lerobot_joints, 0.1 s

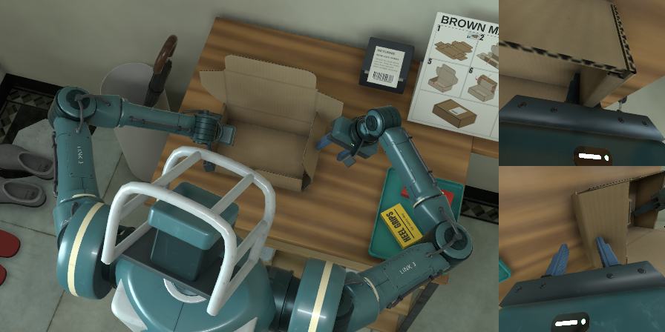R joints 65 43 -68 86 95 -76 36, 512 -148 100, -1 49 -87, -1 87 49, 52. L joints 90 31 -120 99 53 -55 87, 526 143 19, 45 1 -89, -2 100 0, 9. Torso joints 331. Base. Camera -292 -230 1613, 42 15 -89, 28 -96 -3
{"right_j1.pos": 64.8, "right_j2.pos": 42.6, "right_j3.pos": -67.6, "right_j4.pos": 86.1, "right_j5.pos": 94.8, "right_j6.pos": -75.7, "right_j7.pos": 36.4, "right_grip.pos": 47, "left_j1.pos": 89.8, "left_j2.pos": 31.4, "left_j3.pos": -120.2, "left_j4.pos": 99.3, "left_j5.pos": 53.4, "left_j6.pos": -55.1, "left_j7.pos": 87.1, "left_grip.pos": 8, "t1.pos": 331.5, "forward.pos": 0.0, "left.pos": 0.0, "turn_left.pos": 0.0}

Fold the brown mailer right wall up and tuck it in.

{"right_j1.pos": 65.4, "right_j2.pos": 38.2, "right_j3.pos": -69.7, "right_j4.pos": 85.9, "right_j5.pos": 90.7, "right_j6.pos": -75.3, "right_j7.pos": 41.0, "right_grip.pos": 55, "left_j1.pos": 89.5, "left_j2.pos": 31.3, "left_j3.pos": -120.1, "left_j4.pos": 99.5, "left_j5.pos": 51.9, "left_j6.pos": -55.1, "left_j7.pos": 88.4, "left_grip.pos": 0, "t1.pos": 331.3, "forward.pos": 0.0, "left.pos": 0.0, "turn_left.pos": 0.0}
